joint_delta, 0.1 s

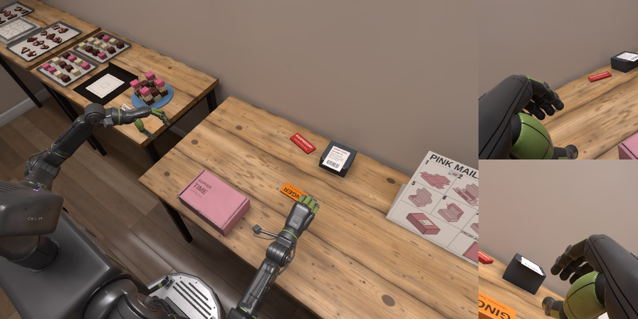R joints 12 25 -7 86 15 -5 14, 633 -306 916, 80 8 -60, 60 1 80, 31, tips 15 24 124, 21 70 126, 4 70 125, -13 70 122, -28 72 109. L joints 24 59 -6 115 75 -57 22, 502 263 1087, 24 -47 -85, -92 16 -35, 50, tips 15 -14 124, 21 -79 125, 4 -80 125, -13 -80 121, -28 -82 109. Torso joints 457. Base. Camera 154 -470 1842, 43 42 -80, 62 -78 -8

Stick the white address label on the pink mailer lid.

R495474522484476532481501t500500500i500500500r500500500l500500500 L499500500501498501501499t500500500i500500500m501500500r500501500l500500500 B500500500
